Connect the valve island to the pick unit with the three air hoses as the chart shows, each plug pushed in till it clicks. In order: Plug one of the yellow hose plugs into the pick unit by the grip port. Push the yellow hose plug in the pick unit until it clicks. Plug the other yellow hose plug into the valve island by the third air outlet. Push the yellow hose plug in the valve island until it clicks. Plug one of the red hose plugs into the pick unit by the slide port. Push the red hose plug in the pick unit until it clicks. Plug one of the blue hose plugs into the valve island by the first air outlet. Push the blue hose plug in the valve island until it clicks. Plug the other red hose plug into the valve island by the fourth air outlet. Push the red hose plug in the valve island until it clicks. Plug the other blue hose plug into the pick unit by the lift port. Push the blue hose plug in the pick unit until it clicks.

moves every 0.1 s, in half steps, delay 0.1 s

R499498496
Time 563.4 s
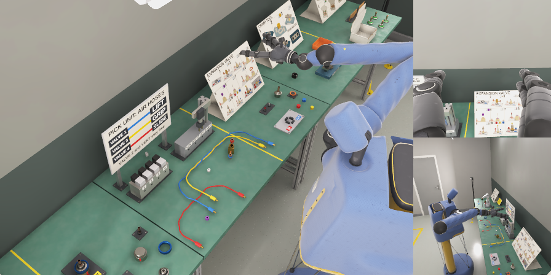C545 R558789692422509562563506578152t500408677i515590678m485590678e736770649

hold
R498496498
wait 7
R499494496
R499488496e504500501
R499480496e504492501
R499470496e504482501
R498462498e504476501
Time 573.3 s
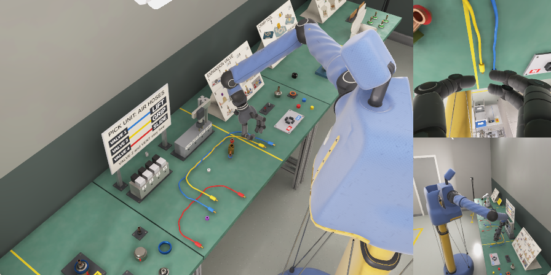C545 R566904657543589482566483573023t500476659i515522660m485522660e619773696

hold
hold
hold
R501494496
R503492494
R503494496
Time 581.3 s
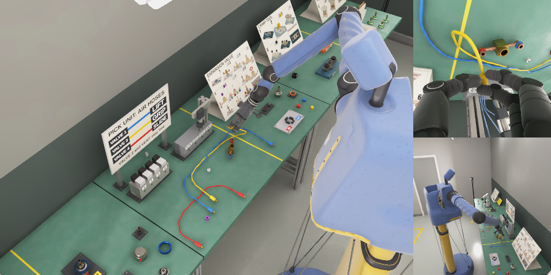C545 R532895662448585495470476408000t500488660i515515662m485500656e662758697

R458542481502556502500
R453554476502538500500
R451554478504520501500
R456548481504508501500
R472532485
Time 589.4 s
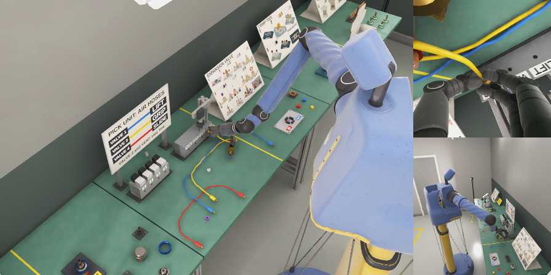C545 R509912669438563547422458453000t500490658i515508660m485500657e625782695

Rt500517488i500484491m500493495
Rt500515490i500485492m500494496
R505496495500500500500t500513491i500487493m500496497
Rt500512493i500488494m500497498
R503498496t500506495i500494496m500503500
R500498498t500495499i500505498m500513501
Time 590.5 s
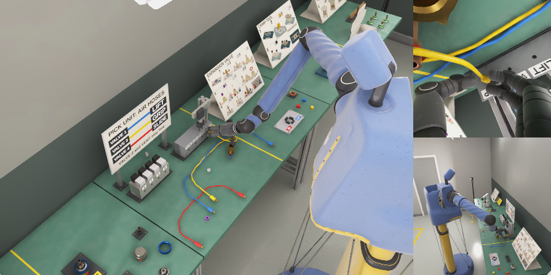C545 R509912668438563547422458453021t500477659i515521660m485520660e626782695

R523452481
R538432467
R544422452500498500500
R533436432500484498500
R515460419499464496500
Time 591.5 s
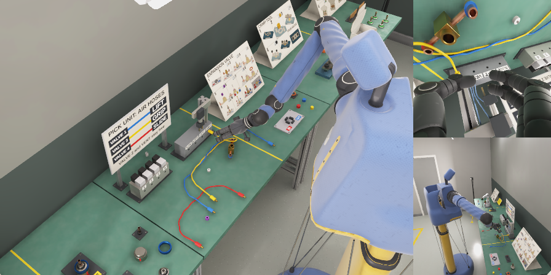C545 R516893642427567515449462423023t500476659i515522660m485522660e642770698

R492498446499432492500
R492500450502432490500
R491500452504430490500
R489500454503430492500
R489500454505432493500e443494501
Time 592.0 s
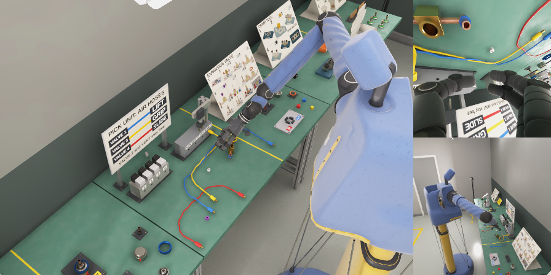C545 R514893627437573473502467406023t500476659i515522660m485522660e642765698

R489500454505432493500e425496498
R487500453507432493500e413494496
R489502452507432495500e400494492
R487502451509432495500
R487502451509432497500
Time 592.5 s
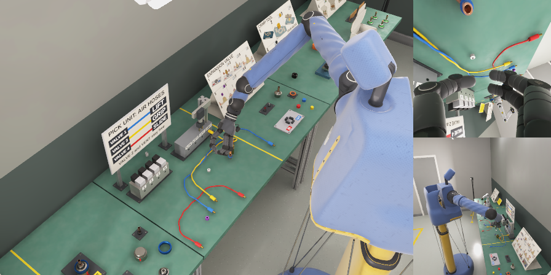C545 R512894614466577446556471423023t500476659i515522660m485522660e622764697

R488502449509432497500
R488504447510434500500
R486504445510434500500e358480453
R486506445510432502500
R487508443510432504500
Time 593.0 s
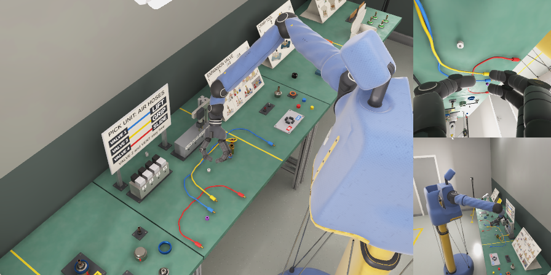C545 R509896600502582443592476468023t500476659i515522660m485522660e590761689

R489512442508432503500
R487510441508434503500
R488512437507434505500e376498415
R488516433507434507500e385506411
R491520430505436507500e386504403
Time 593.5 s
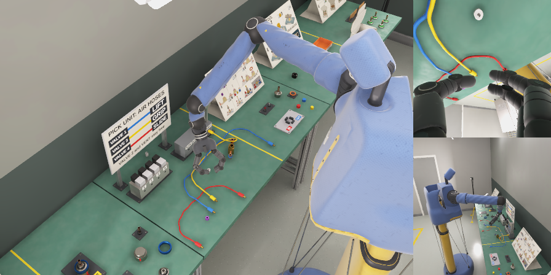C545 R506900585529586458594481527023t500476659i515522660m485522660e555758670

R487520429503444507500e392498400
R490520436504466503500
R492516446
R499510469502498502500
R502502490
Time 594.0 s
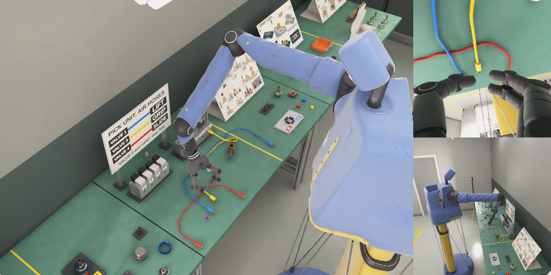C545 R504906569540588474578483561023t500476659i515522660m485522660e533759649

hold
R501498496500500500500
R501502496
R505514495
R509530491
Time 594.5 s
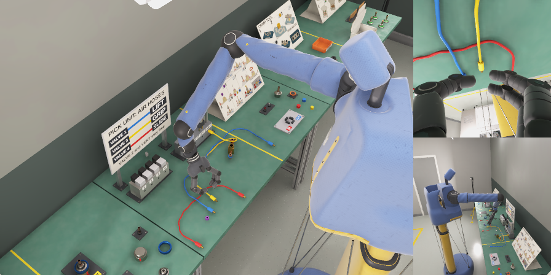C545 R503906567539588474577483561023t500476659i515522660m485522660e532760648

R512544488500502500500
R514550488
R514548490
R509536491
R507524493
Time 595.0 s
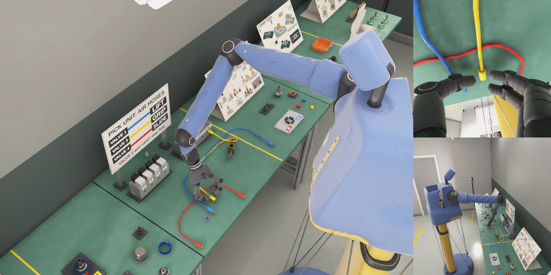C545 R506918565539588474578483561023t500476659i515522660m485522660e531769646

R503512496
R502504498
R502504498
hold
Ri500499501
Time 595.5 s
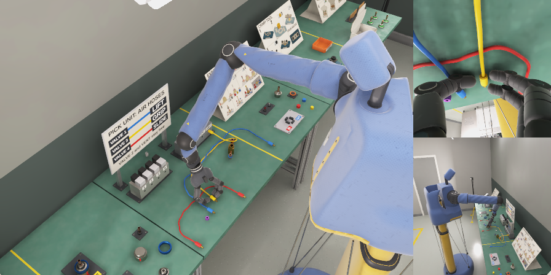C545 R507922565539588474578484560023t500477658i515523660m485522660e531771645

Rt500502501i500498501m500497500
R502502500t500505501i500496501m500495500
R502500500
R502502498i500495501m500494500
Rt500503500i500495501m500494500
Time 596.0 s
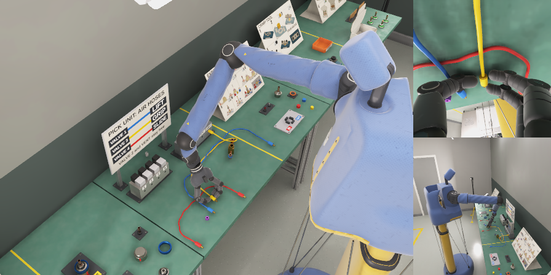C545 R507922565539589474578483560016t500481659i515521660m485518660e531771645

Rt500503500m500494500
Rt500503499i500495500m500498499
Rt500498499m500500499
Ri500496501
Ri500496501
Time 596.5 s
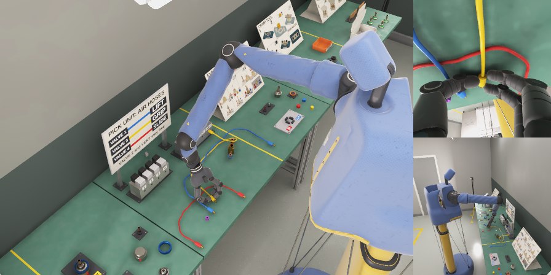C545 R507922565539589475578483560010t500483659i515517659m485514661e531771645

hold
Ri500496501
Ri500496501
hold
R503498496i500496501
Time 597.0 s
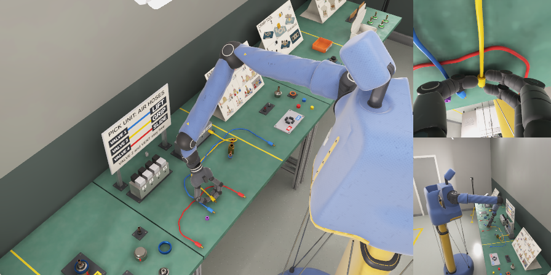C545 R507922565539589475578483560011t500481658i515514659m485514660e531771645

R501494496
R500490498t500503499i500501500m500498499
R500476500t500511495i500495497m500492496e498484502
R496460499t500515492i500491494m500489494
R485448504t500511494i500492496m500491496
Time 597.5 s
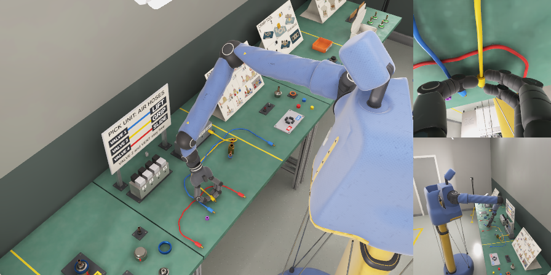C545 R506919565539588474578483560008t500483658i515513659m485513659e531769646

R474448508t500512493i500491496m500490495
R477462506
Rt500514492i500490495m500488494
hold
hold
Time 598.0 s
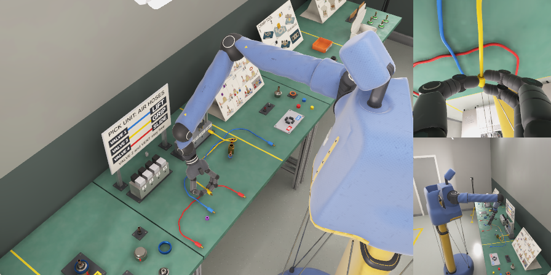C545 R502910566539588474578484560007t500483659i515512659m485513660e531762647

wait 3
R502498498
hold
R502498498
hold
hold
R494484497500512500500
R486472496500526500500
R483464495500540500500
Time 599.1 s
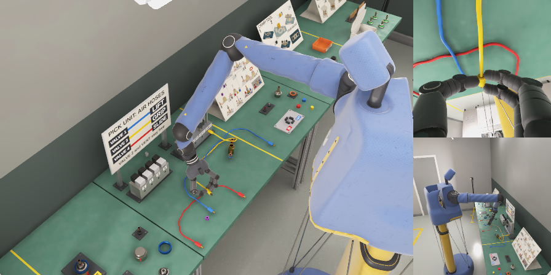C545 R502909566538588473580483558007t500483659i515512660m485513660e532762648

R478462497500552498500
R474462496500558498500t500515491i500489494e558512556
R472468496500560498500t500514491i500490494e557516552
R473472494500562500500t500515490i500489494m500487493e559518550
R470476495500562500500t500517489i500487493m500485493
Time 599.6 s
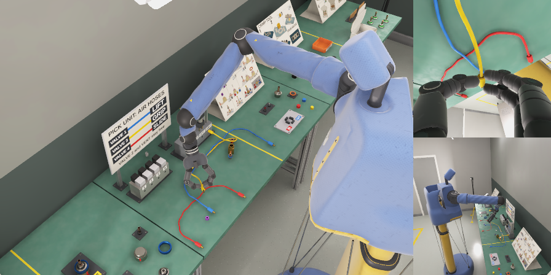C545 R494900565523588459597482514006t500483659i515512660m485513660e545764662

R470480495500562500500t500519487i500486492m500484491
R472484496500560500500
R472488496500560500500
R470492497498562500500
R470496497498562500500e535526520
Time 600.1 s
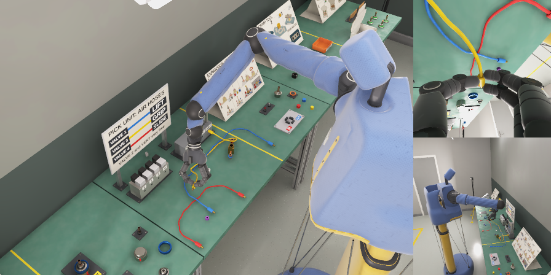C545 R485895565498588453589481459006t500483659i515512660m485513660e559770672

R470498497500562500500e526520514
R470502497500562500500
R472504500500560502500
R471510502500560502500
R471512502500562500500e499532492
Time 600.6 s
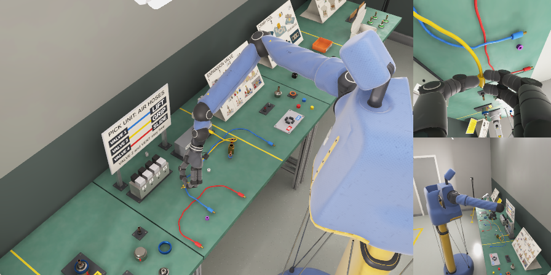C545 R476896565473588461551479417006t500483659i515512660m485513660e565777675

R473516502500562500500e490528486
R471514502500562502500e485530481
R473518502500562502500e478534474
R473522504500562500500
R473526506502560500500
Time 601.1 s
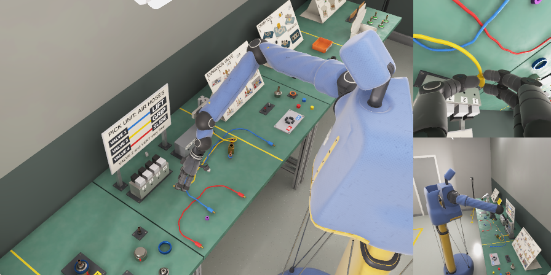C545 R467900567456588481497477403006t500483659i515511660m485513660e562785670

R473528506502560500500
R472530508502560500500e456540448
R470532511502556500500e456538446
R471534514502540500500e468532458
R477532515502522500500
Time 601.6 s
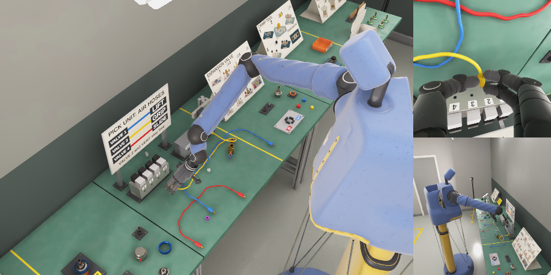C545 R459908571453588506446476419006t500483659i515511660m485513660e551796658

R487516508
R496504501502502500500
Rt500518487i500488493m500485492
Rt500516489i500489494m500487493
hold
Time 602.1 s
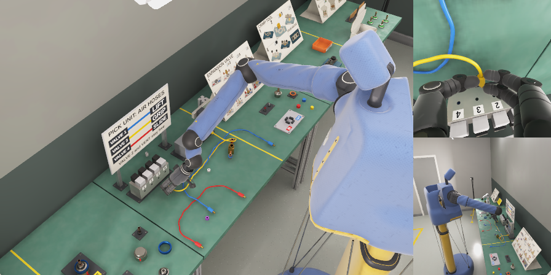C545 R456913574454588511438477425006t500483659i515511660m485513660e549799655

Rt500517488m500486492
Rt500515489i500490494m500488493
Rt500514490i500491495m500488494
hold
Rt500515490
hold
Rt500514490
hold
Rt500515490
R497496504500502500500m500488493
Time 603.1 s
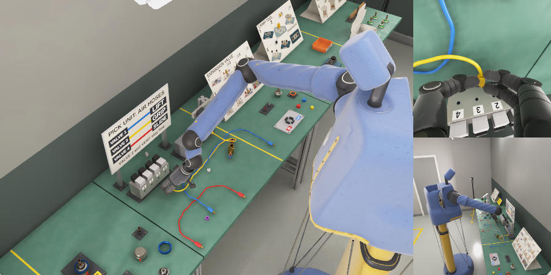C545 R456913574454588511438477425006t500483659i515511660m485513660e549799655

R488492522502506502500t500514490m500488494
R478490535502508502500
R474492538502506502500
R475494532
R481494519e499490504
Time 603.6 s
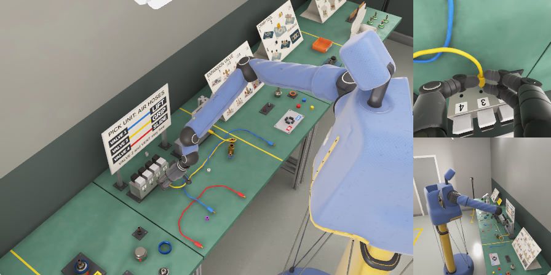C545 R450912581453587514435477427006t500483659i515512660m485513660e550798656

R488496510
R495498505
R500500502
R498502498
R497500495
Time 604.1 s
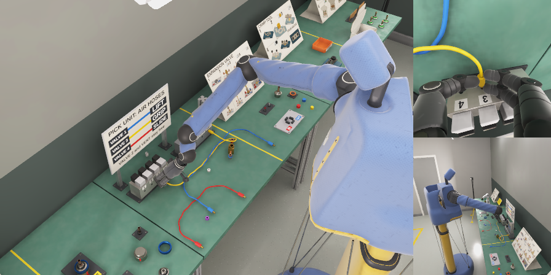C545 R448912584453587514435477427006t500483659i515512660m485513660e550797656

R495496493
R497490495
R500490500
R503492505
R503498507t500516489i500490494m500487493
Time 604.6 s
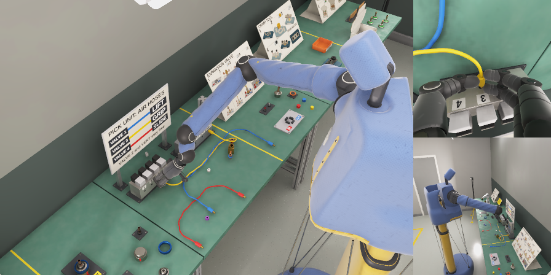C545 R447912584453587514435477427006t500483659i515512660m485513660e549797656

R502502502
R498502498t500515490i500491495m500488493
R496502499t500517489i500489494m500486493
R494498501t500518487i500488493m500485492
R493496503t500519486i500487492m500484491
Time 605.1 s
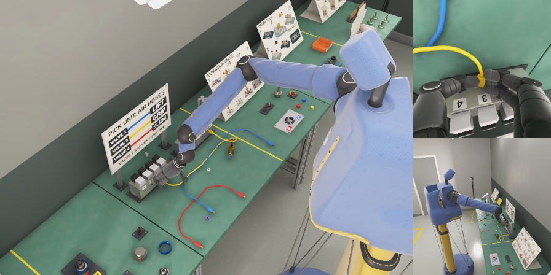C545 R447912584453587514436477427006t500483659i515511660m485513660e550797656

R493498505
R493498503
hold
hold
Rt500517489i500489493m500486493
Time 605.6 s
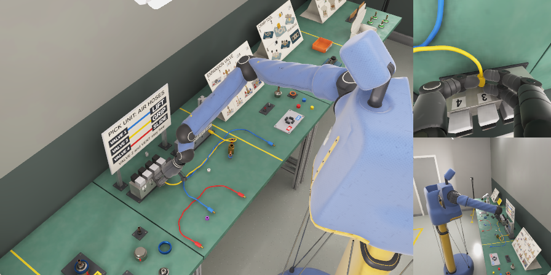C545 R446912585453587514435477427006t500483659i515511660m485513660e550797656

R500498498t500507496i500495498m500494498
Rt500499500i500501500m500501500
Rt500498500i500502500m500502500
R502498498t500496500i500504500m500504500
R503496496502502502500t500495500i500505500m500505500
R509498493508514513500i500506500m500504500
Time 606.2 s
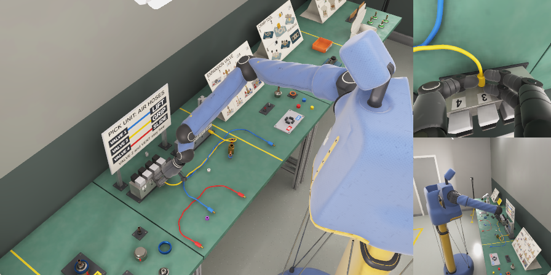C545 R446912585453587514435477427010t500481659i515513660m485515660e550797656

R516500490516526527500t500499500e493532479
R518500489523532534500
R516500488527534535500t500501500
R516500488528532531500
R514500488526530526500e503604428
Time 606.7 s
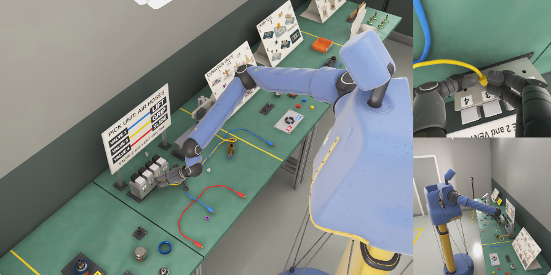C545 R448912585441571537426471439018t500479659i515519660m485519660e548807649

R511500492519522519500e505580442
R507498493510510512500
R505496497505504505500
hold
hold
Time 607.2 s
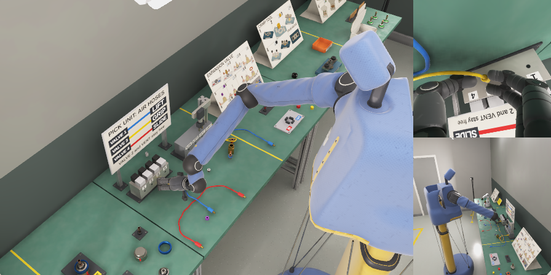C545 R450912584439557555422467447017t500479659i515519660m485519660e550824639

hold
R501498496
Rt500506500i500495500m500495500
R500496498
R500496500i500495500m500495500
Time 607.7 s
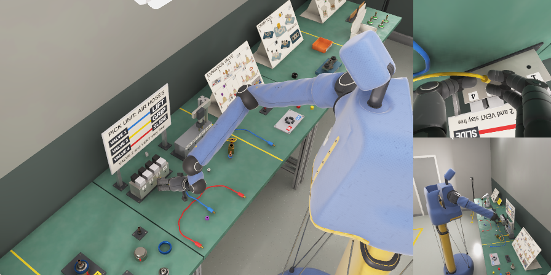C545 R450912584439557555422468447016t500480659i515518660m485518660e550825638

Rt500504500i500495500m500495500
R500498498t500504500i500495500m500495500
Ri500495500m500495500
R500496498t500504499i500495500m500495500
R500496498t500505499i500495500m500495500
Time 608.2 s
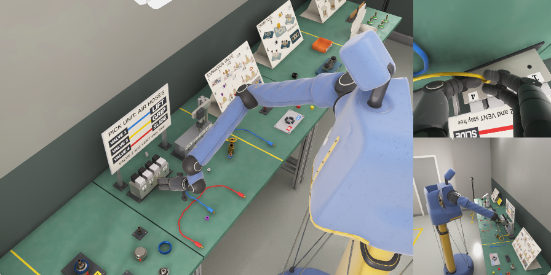C545 R450912584439557555422468447001t500487659i515511660m485510660e550824638

R498496500i500494500m500495500
R496496501t500501499i500499499m500499500
R493496503t500508494i500492495m500494496
R489496506t500515489i500487492m500490493
R485494508t500516490i500486493m500489493
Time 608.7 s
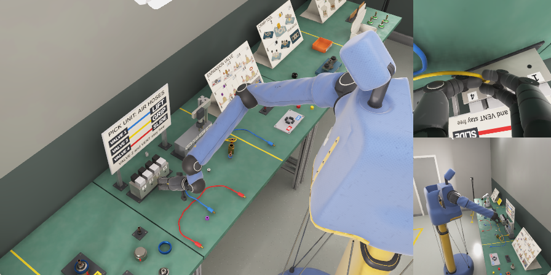C545 R449912585439557555422468447000t500488659i515508660m485504660e549823638

R482494511t500513492i500488494m500494496
R480496513t500511494i500490496m500497498
R479496515t500509497i500492498m500499500
R482496513t500507498i500494499m500501501
Rt500505500i500496500m500503502
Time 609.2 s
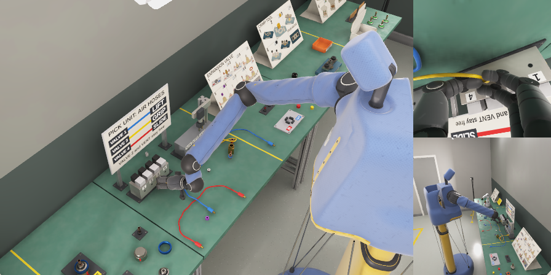C545 R447912586439557555422468447000t500488657i515508659m485500657e547820638

R487496508i500497500
R494496501
R503496496
R509498493
R511496492
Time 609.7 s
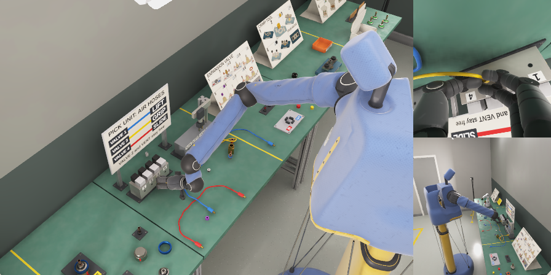C545 R448912585439557555422468447000t500489658i515508660m485503659e548821638

Rt500504498
Rt500505497i500495498
R505496495i500494498m500499499
Ri500494497m500498499
R503498494t500505496m500499499
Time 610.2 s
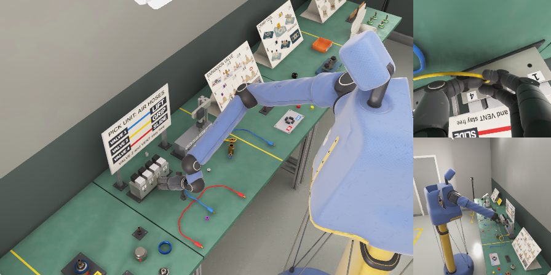C545 R449912585439557555422468447000t500489660i515509661m485503659e549823638

R501498496t500500497i500499498m500504500
R500498498t500492500i500507499m500513501
Rt500488500i500513500m500518501
R503494496t500487500i500513500m500515501
Rt500493500
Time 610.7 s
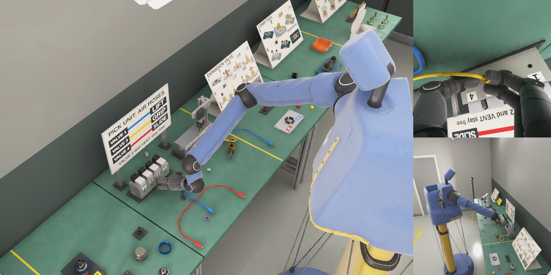C545 R448912585439557555422468447013t500481659i515517660m485516660e549822638

R503490494i500503500
R512474490500496500500
R521458485500492500500
R521456485500486498500
R519466485500480498500
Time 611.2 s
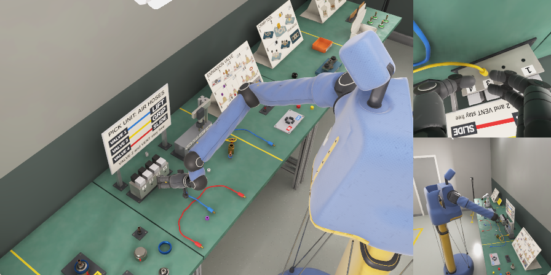C545 R451906583437557552424468444023t500476659i515522660m485522660e552824641

R516470488498476498500e456372550
R518472491499474496500e462362549
R520474491497474495500e465362539
R521476493497474495500e467362531
R521478493497474493500e470370522
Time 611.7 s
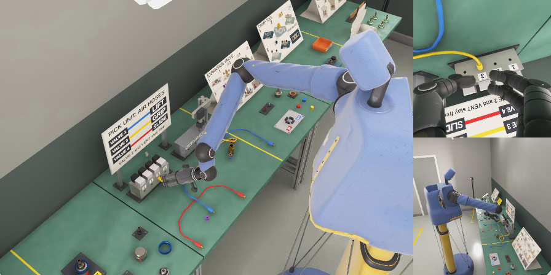C545 R455899580428559536438468428023t500476659i515522660m485522660e544796651

R521480493499474494500e477382519
R521480493499474496500e483390516
R523482496497472493500e490396511
R529484496497466493500e503404519
R533486497499460494500e523428532
